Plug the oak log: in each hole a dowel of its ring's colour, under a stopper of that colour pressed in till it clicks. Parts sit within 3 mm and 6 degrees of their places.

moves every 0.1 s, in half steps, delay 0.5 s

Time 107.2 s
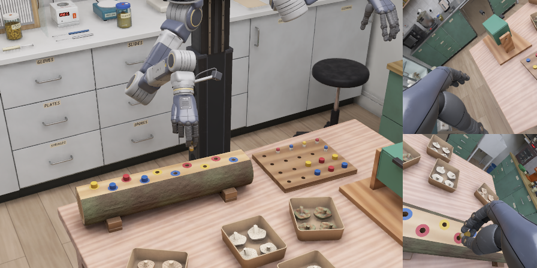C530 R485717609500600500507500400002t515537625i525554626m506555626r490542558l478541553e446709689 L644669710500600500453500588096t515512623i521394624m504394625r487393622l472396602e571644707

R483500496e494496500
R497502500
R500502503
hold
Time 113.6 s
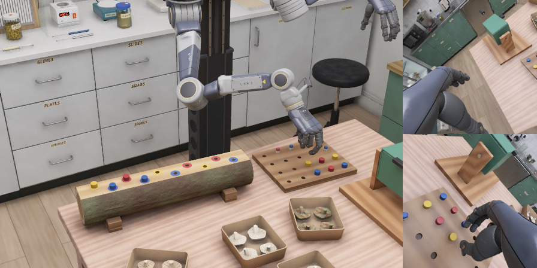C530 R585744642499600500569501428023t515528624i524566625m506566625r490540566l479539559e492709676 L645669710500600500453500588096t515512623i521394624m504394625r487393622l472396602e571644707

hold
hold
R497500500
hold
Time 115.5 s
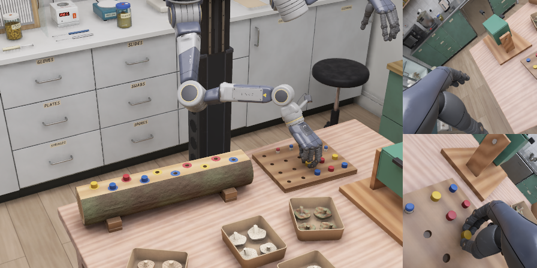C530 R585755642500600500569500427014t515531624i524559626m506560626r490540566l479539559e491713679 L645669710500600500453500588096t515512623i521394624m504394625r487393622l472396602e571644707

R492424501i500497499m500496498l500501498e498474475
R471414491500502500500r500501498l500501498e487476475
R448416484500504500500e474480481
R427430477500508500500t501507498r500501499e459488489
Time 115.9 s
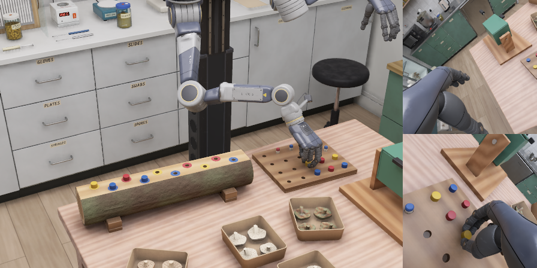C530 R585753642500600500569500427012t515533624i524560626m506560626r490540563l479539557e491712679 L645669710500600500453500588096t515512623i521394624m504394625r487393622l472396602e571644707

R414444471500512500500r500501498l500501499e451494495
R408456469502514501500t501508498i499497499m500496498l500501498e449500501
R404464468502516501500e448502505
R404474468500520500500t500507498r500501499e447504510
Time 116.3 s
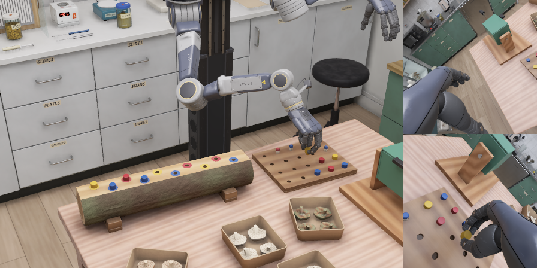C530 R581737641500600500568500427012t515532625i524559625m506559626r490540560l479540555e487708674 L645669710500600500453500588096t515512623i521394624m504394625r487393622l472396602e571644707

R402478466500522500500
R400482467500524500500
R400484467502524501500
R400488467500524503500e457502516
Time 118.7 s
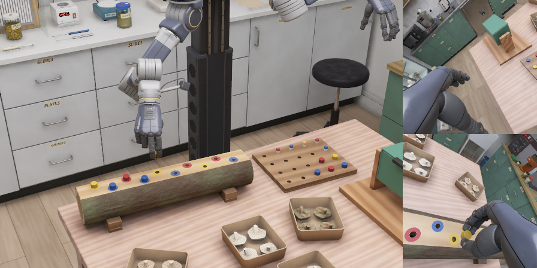C530 R465718600500600500503500400012t515532624i524559625m506559625r490542558l478541552e442706689 L644669710500600500453500588096t515512623i521394624m504394625r488393622l472396602e571644707

hold
R503498503
R505498504
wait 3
R499516502
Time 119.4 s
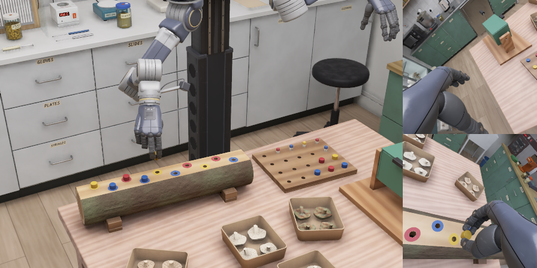C530 R466719600500600500503500400012t515532624i524559625m506559625r490542558l478541552e442707689 L644669710500600500453500588096t515512623i521394624m504394625r487393622l472396602e571644707

R498534499
R500538500
R500534503
R499528504
R500522503
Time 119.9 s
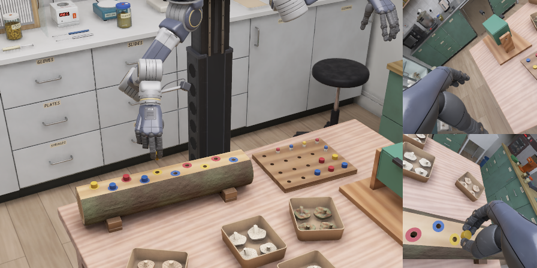C530 R466719600500600500503500400012t515532624i524559625m506559625r490542558l478541552e443707690 L644669710500600500453500588096t515512623i521394624m504394625r487393622l472396602e571644707

R500518503
R500514503
R500506503
hold
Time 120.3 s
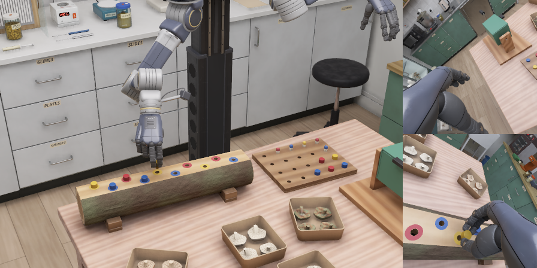C530 R466728599500600500503500400012t515532624i524559625m506559625r490542558l478541552e444711693 L644669710500600500453500588096t515512623i521394624m504394625r488393622l472396602e571644707

hold
Rt500504499i500499499m500498499
R500496503t500499500i500499500m500499500
R500494503t500498500i500501500m500501500
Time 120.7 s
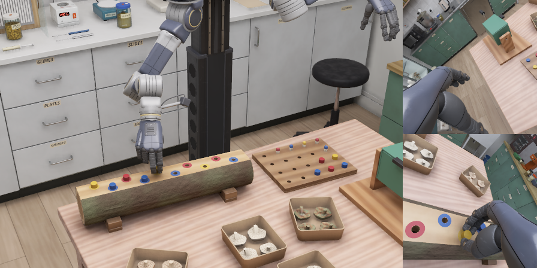C530 R466732599500600500503500400012t515532624i524559625m506559625r490542558l478541552e445713694 L644669710500600500453500588096t515512623i521394624m504394625r487393622l472396602e571644707

R500490503t500497500i500503500m500503500
R502486501t500497500i500504500m500504500
R503482500t500497500i500505500m500505500
R502482494t500499500r500500502l500500502
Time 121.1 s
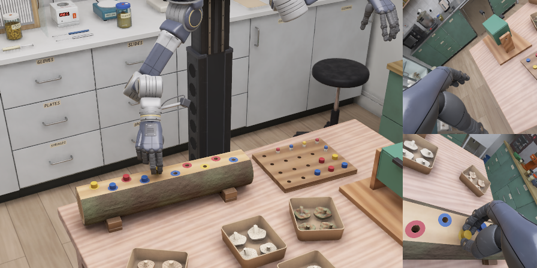C530 R466731599500600500503500400013t515532624i524560625m506560625r490542558l478541552e445712694 L644669710500600500453500588096t515512623i521394624m504394625r487393622l472396602e571644707

R502484486l500500503e494480482
R503492481r500497504l500498505
R503502481r500498504
R502508489r500498504l500500502
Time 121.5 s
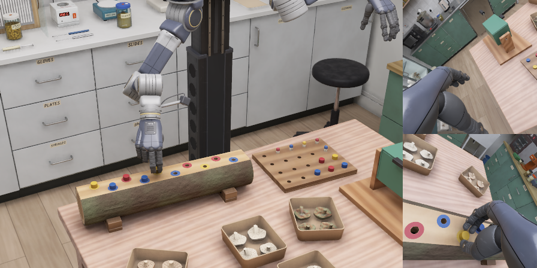C530 R466729599500600500503500400021t515528625i524564625m506564626r490542558l478541552e445711693 L644669710500600500453500588096t515512623i521394624m504394625r487393622l472396602e571644707

R501512498r500500502l501500502
R500518503r500500502
R500526503
R500534503
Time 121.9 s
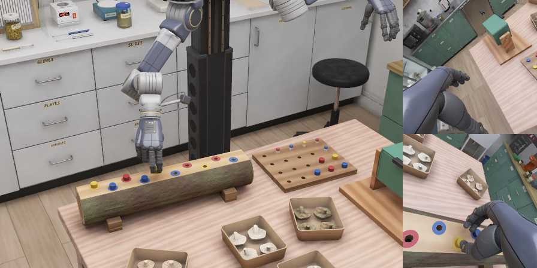C530 R466728595500600500503500400023t515528624i524566625m506566625r490540562l478539557e444708689 L644669710500600500453500588096t515512623i521394624m504394625r487393622l472396602e571644707

R499540502
R499540502
Rt500499501
hold
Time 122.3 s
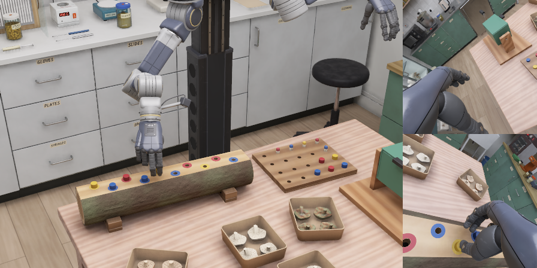C530 R466729594500600499503499400022t515528624i524566625m506566625r490540565l479539559e445708689 L645669711500600500453500588096t515512623i521394624m504394625r487393622l472396602e571644707

hold
R497518500
R502498504t500501501i500496500m500496500r500501501
R520478514i500498500m500499500
R541462530497498500500t501504499i500498500m500497499r500500499
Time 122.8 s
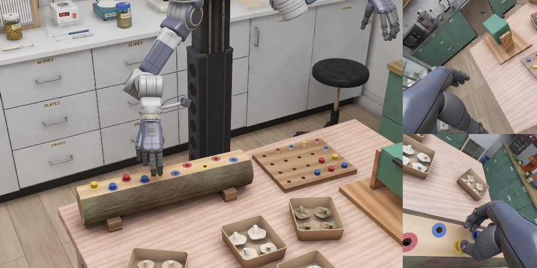C530 R466729594500600500503500400022t515529624i524566625m506566625r490540565l479539559e445708689 L645669711500600500453500588096t515512623i521394624m504394625r487393622l472396602e571644707

R564466552497494500500t501508498i499497499m500496498r500500497l500500497e505508507
R583480563497490500500t500502500i500499500m500498500r499500500l500499500e509516511
R588492563500488500500t500501500i500499500l500500501e516520509
R590500561502484501500t500503500i500498500m500499500r500501498l500500499e520518507
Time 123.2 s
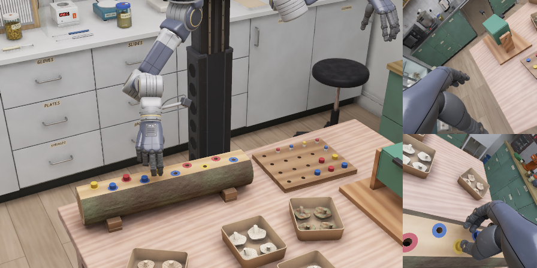C530 R468728595500600501503501400019t514529625i524563625m506563626r490540566l479539559e445708688 L644669709500600501453499588096t515512623i521394624m504394625r487393622l472396602e571644707

R588502560500482500500t500498500i500500501m500501500r500500501l500500501e522516505
R588500560501480498500t500497501e521514503
R588500563501476498500t500497501i500501500e521512500
R589500566500474500500e521510497
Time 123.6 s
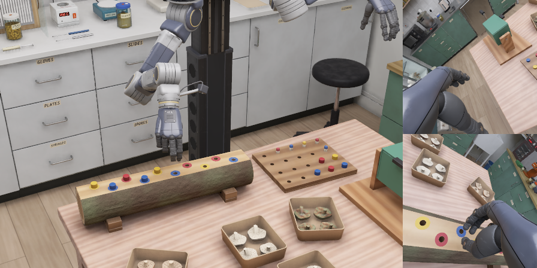C530 R485723607500600500509500400013t515533624i524562625m506561625r490540565l479539559e447712691 L644669711500600500453500588096t515512623i521394624m504394625r487393622l472396602e571644708

R588502563500474500500
R588504560500474500500
R588504560500474500500
R588506563500474500500e526500485
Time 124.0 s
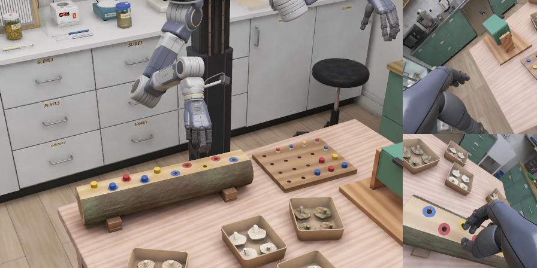C530 R504723620500600500525500403015t515532624i523562626m506562625r490540566l478539560e452715692 L644669710500600500453500588096t515512623i521394624m504394625r487393622l472396602e571644707

R588508563501474498500
R587508561501474498500
R587512561500476500500
R587516561500478500500
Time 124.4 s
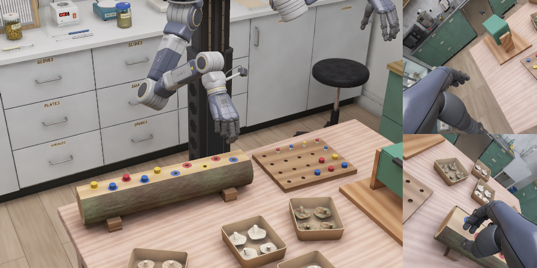C530 R524724633500600499544500410015t515532625i523562625m506562625r490540566l478539560e458718691 L644669710500600500453500588096t515512623i521394624m504394625r488393622l472396602e571644707

R585520560500480500500e541498483
R584524559500482500500e541496483
R582532558501486498500e545500491
R577540555501490498500e545504499
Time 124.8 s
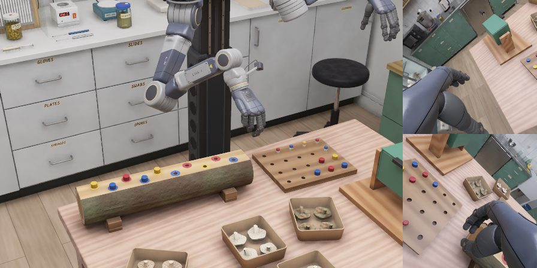C530 R544726647500600500560500420015t515532625i523562625m506562625r490540566l478539560e465718687 L644669710500600500453500588096t515512623i521394624m504394625r487393622l472396602e571644707

R564550545498492499500e535510509
R549558535498494499500e524514515
R527552521e508514518
R508538509
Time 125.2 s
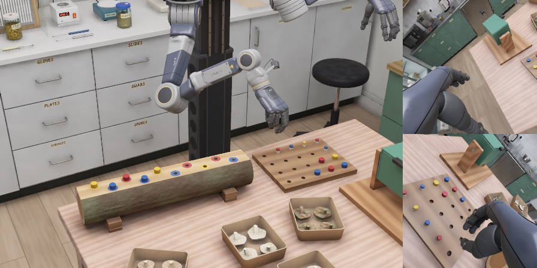C530 R563732659499600500571501429015t515532625i523562625m506562625r490540566l478539560e475717684 L645669710500600500453500588096t515512623i521394624m504394625r487393622l472396602e571644707

R499520504
hold
hold
hold
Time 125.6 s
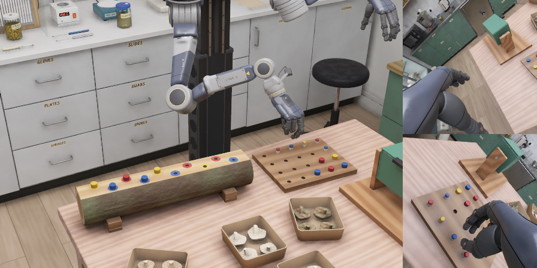C530 R574744667499600500574500433015t515532625i523562625m506562625r490540566l478539560e481720687 L645669710500600500453500588096t515512623i521394624m504394625r487393622l472396602e571644707

hold
hold
R497500500
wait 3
R497516503
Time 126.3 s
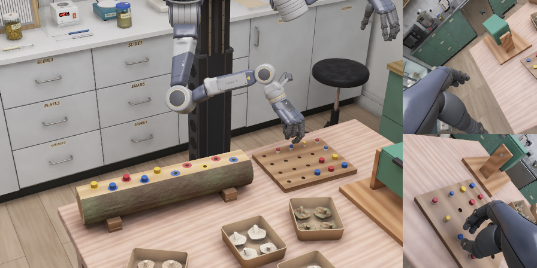C530 R574747667500600500574500432015t515532625i523562625m506562625r490540566l478539560e480721688 L645669710500600500453500588096t515512623i521394624m504394625r487393622l472396602e571644707

R499532504t500505500i500496500m500496500
R500532503t500506500i500495500
R499526502t500506500i500495500m500495500
R499514502t500505500i500495500m500495500
Rt500502499i500499500m500499500
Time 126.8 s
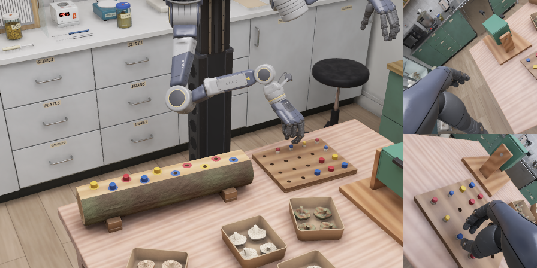C530 R574747667500600500574500432015t515532625i523562625m506562625r490540566l478539560e480722689 L645669710500600500453500588096t515512623i521394624m504394625r487393622l472396602e571644707

Rt501507497i499497498m500499498r500500498l500500498
Rt501508497r500500497l501500497
Rt501508498i499496499m500497499r500500497
R499496502i499495499r500500497l501501497
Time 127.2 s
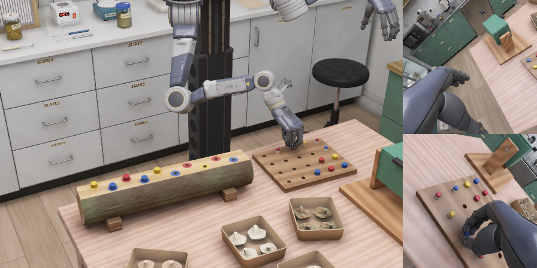C530 R574754667500600500574500432006t515537625i524557626m506558625r490540566l478539560e479723692 L645669710500600500453500588096t515512623i521394624m504394625r487393622l472396602e571644707

R499484502m500496499r500500497
R499468502r500500497l500500498
R497444500r500500497l500500498e510480469
R493422496e512472458
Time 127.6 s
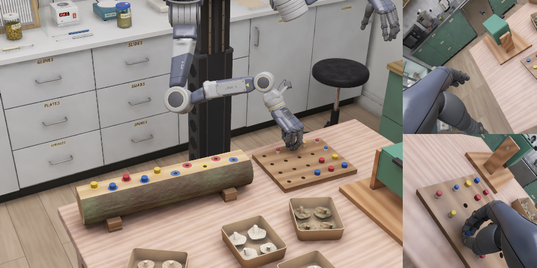C530 R574754667500600500574500432004t515538624i524557625m506558624r490540564l479539558e479723692 L645669710500600500453500588096t515512623i521394624m504394625r487393622l472396602e571644707

R475412483500504500500e504472461
R454414471500506500500r500501499l500501499e490474468
R436426458500510500500
R425442449500514500500
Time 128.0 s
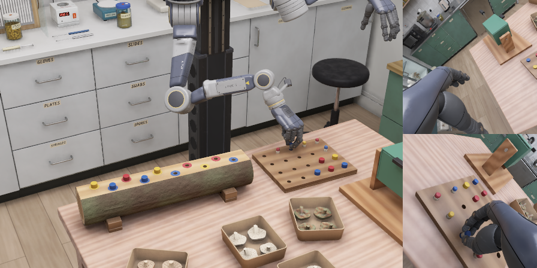C530 R574749667500600500574500432004t515538625i524557626m507557625r490540560l479540555e480721689 L645669710500600500453500588096t515512623i521394624m504394625r487393622l472396602e571644707

R419456444502518501500r500501499
R416466441502520501500e457490498
R415472440500522500500e456490502
R413478439499524502500e459494507
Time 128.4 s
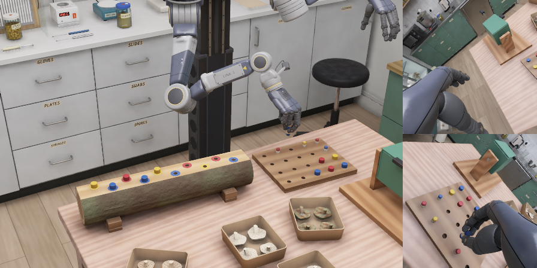C530 R567731662500600499571499430004t515538625i524557626m507557625r490540558l478540553e477716682 L645669710500600500453500588096t515512623i521394624m504394625r487393622l472396602e571644707

R413482439499526502500e464496508
R412486437500528500500e465496507
R412488440500528500500e467494508
R412490440499526502500
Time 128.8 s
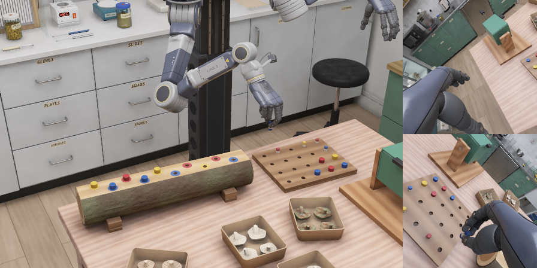C530 R549722649500600500561500420004t515538625i524557626m507557625r490541558l478541553e468715683 L644669710500600500453500588096t515512623i521394624m504394625r487393622l472396602e571644707

R412492437499526502500
R413494439500526500500
R413496439500522500500e473488501
R413498439499520502500e472484499
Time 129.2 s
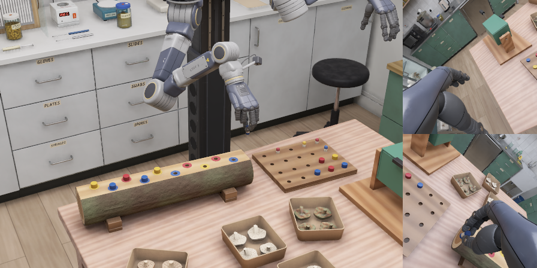C530 R529718635500600500543500410004t515538625i524557626m507557625r490542558l478541553e460714685 L644669710500600500453500588096t515512623i521394624m504394625r487393622l472396602e571644707

R413498439499518502500e476484498
R415498440500516500500e480482496
R418498442500512500500e481482494
R427498450497506500500e482482493
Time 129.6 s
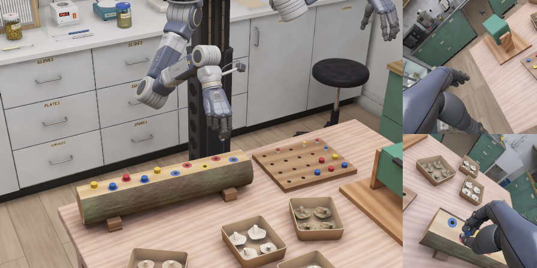C530 R509717621500600500525500403004t515538625i524557626m507557625r490542558l478541553e454712686 L644669710500600500453500588096t515512623i521394624m504394625r487393622l472396602e571644707

R445498463
R464496477499502502500
R484498491
R497502500
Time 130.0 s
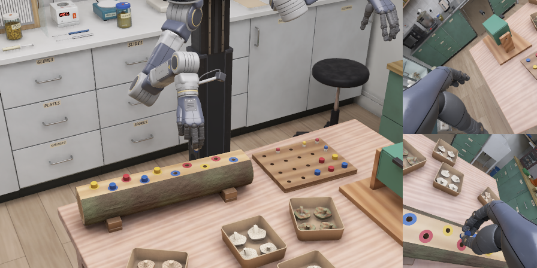C530 R490717606500600501512501401004t515538625i524557626m507557625r490542558l478541553e449708685 L644669710500600500453500588096t515512623i521394624m504394625r487393622l472396602e571644707

hold
hold
hold
hold
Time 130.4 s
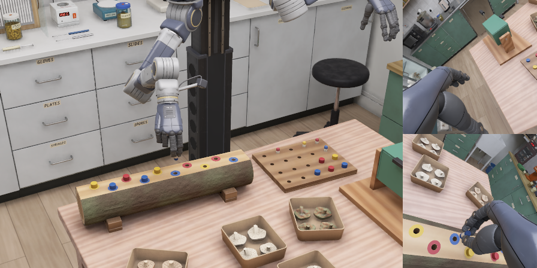C530 R478717598500600500510500400004t515538625i524557626m507557625r490542558l478541553e447706685 L644669710500600500453500588096t515512623i521394624m504394625r487393622l472396602e571644707

hold
hold
R503498503
R505498504
hold
